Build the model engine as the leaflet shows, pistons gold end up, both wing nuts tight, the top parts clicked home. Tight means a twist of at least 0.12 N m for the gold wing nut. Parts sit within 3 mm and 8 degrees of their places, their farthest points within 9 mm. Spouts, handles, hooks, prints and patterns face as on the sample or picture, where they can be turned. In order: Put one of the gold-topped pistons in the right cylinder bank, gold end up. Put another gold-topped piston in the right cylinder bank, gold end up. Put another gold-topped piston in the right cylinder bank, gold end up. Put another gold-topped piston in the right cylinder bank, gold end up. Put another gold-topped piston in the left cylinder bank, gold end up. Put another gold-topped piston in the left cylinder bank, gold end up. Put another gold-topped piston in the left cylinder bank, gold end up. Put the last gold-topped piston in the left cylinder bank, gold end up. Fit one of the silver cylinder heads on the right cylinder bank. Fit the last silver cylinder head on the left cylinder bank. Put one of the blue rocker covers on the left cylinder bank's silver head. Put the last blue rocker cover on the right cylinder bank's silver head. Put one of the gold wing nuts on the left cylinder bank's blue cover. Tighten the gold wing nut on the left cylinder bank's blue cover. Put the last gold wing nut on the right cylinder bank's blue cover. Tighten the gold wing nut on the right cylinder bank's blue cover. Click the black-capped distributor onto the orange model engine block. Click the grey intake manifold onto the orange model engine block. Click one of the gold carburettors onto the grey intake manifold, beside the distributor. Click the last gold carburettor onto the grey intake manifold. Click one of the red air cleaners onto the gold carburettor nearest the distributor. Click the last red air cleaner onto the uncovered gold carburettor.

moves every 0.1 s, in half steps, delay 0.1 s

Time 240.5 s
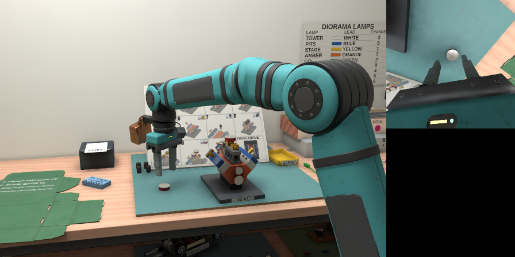C515 R479603515501600500437500422050

hold
hold
R501500497
hold
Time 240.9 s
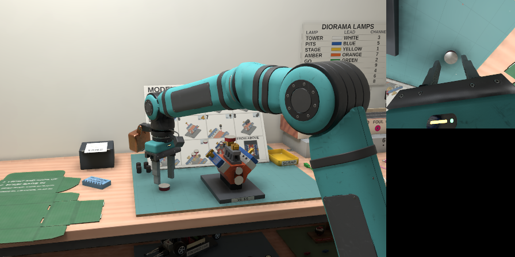C515 R478608515500600500437500422050

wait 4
R501502497
R501510497
R501520497
R501528497
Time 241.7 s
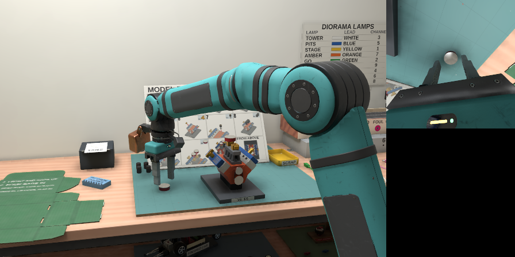C515 R478609514500600500437500422050

R501528497
R501522497
hold
hold
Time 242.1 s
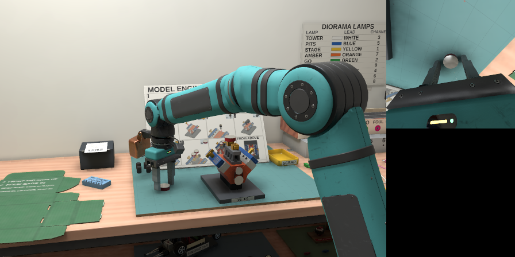C515 R478613514500600500437500422050

hold
R499498498500500500475
hold
hold
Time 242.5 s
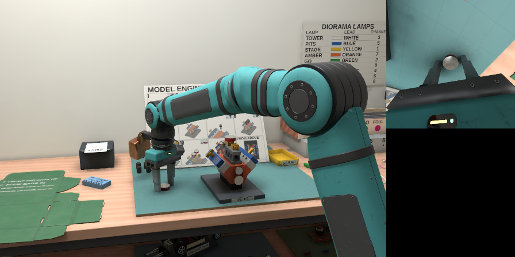C515 R478614514500600500437500422038

hold
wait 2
R504486499
R506472498
R516448497
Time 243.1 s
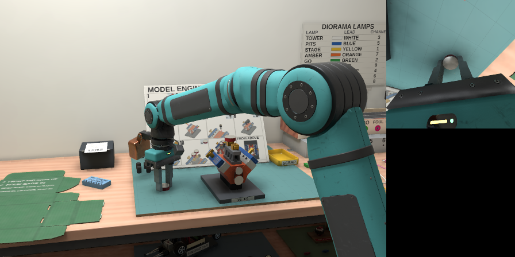C515 R478614514500600500437500422033

R530426494
R552402492500498500500
R574384489
R595374486500496500500
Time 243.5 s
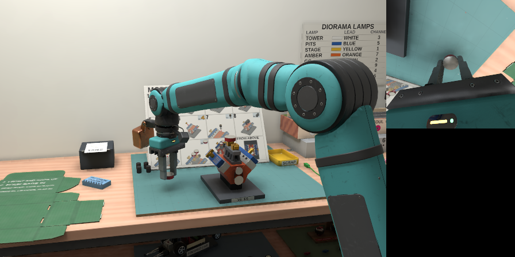C515 R483602514500600500437500422033

R607372484500496500500
R614376481500494500500
R622384481499494498500
R631396480499494498500
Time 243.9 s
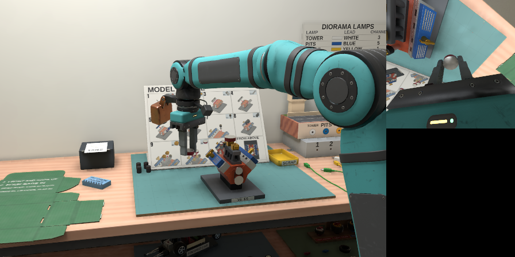C515 R500583512500600500439499420033

R635410481499494498500
R633430481
R623454483
R597490485
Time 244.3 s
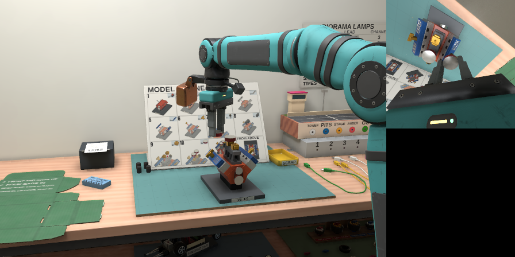C515 R520569509500600499442499419033

R568520487
R538534493
R520532495
R508518497
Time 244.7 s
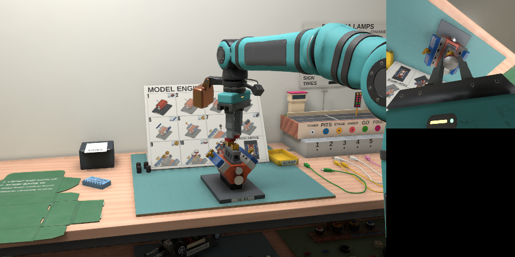C515 R531572508501600499442500419033

hold
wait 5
R501498497
R501500497501498502500
R503504497
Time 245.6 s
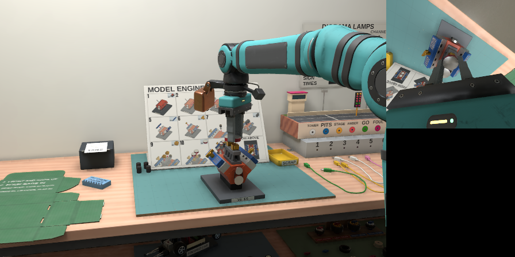C515 R531574508501600499442500419033

R503506497
R501508497
R501510497
R501512497
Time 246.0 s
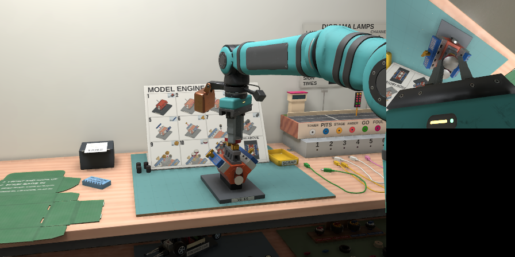C515 R532575508500600499443499418033

R501512497
R501510497
R502514499
R502516499
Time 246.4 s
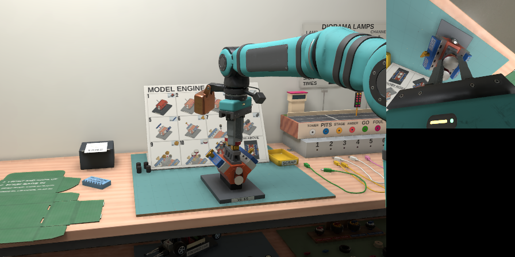C515 R531576508500600500443500418033

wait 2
R502520499
R502524499
R501528497
R501532497499500498500
R501536497
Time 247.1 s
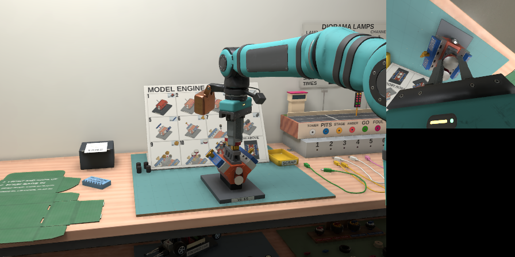C515 R531576508500600500443500418033

R501538497
hold
hold
hold
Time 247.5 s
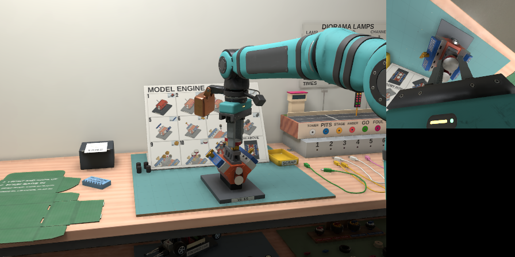C515 R532578508500600500443500418034

hold
hold
R502516499
R501506497
R501498497
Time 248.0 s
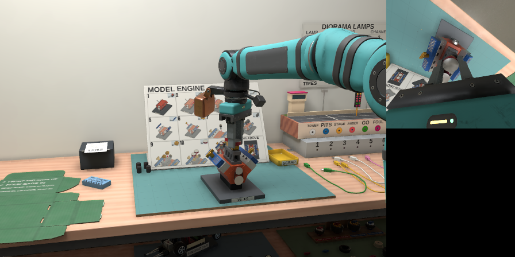C515 R532578508500600500443500418033

R501494497
R501492497
hold
hold
R501496497
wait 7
R501496497500500500511
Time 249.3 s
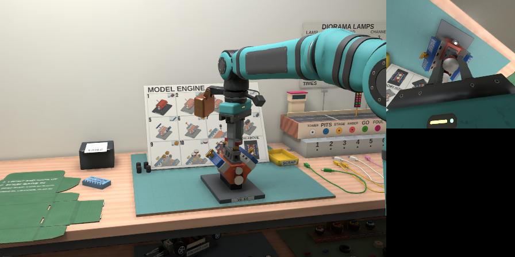C515 R532578508501600500443500418033

hold
hold
hold
R502486499
R502470499
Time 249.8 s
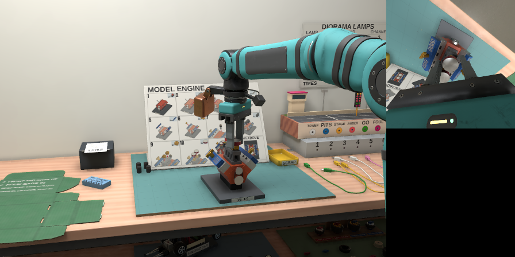C515 R531578508501600499443500418044

R501442497
R501418497
R501396497
R501382497500500500504
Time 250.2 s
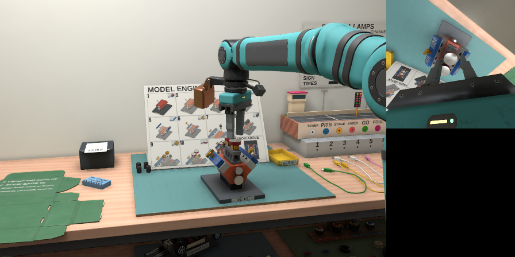C515 R531569508501600499443500418044

R501386497
R503400497500500500514
R503426497
R503450497
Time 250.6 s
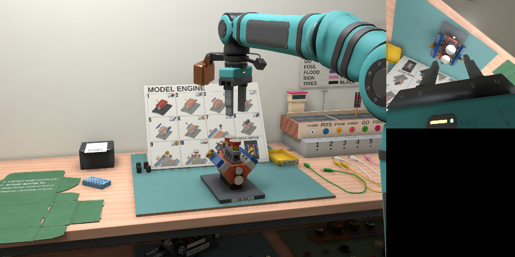C515 R531552508501600500443500418059

R501472497
hold
hold
R501496497
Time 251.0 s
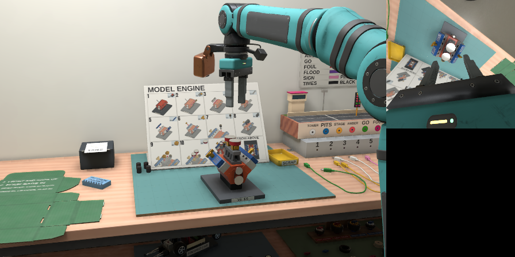C515 R531548508501600500443500418059

hold
hold
hold
hold
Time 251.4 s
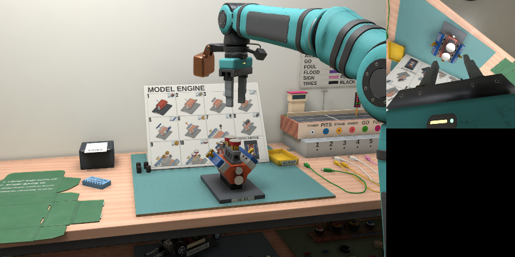C515 R531548508501600499443500418059

hold
hold
hold
hold
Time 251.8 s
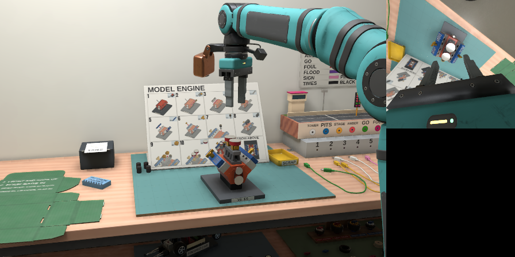C515 R531548508501600499443500418059

done
